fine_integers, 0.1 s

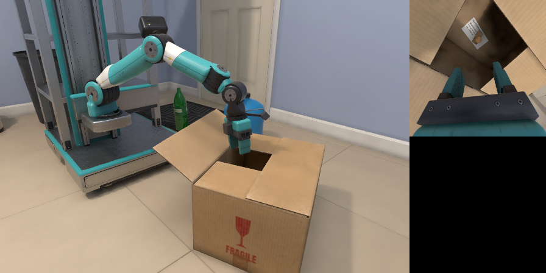R 796 142 295, 13 5 -99, 94 -31 11, 58. Camera 1333 -479 674, -70 60 -39, 65 76 0
79566,14163,29486,25040,18239,2186,5780

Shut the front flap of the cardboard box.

78651,14526,33969,23429,19763,2481,6582
